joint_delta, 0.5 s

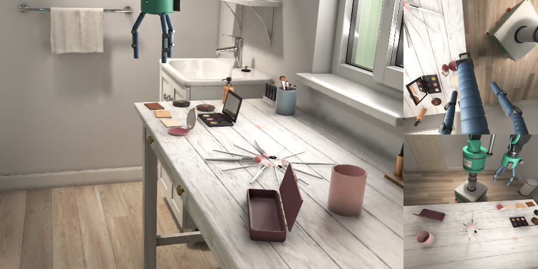R joints -56 14 30 87 0 49 62, 425 581 267, 0 0 -100, -10 -99 0, 110. Torso joints 163. Camera 1306 -740 529, -45 84 -30, 87 48 4

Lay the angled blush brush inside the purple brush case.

R583565492439499502638480
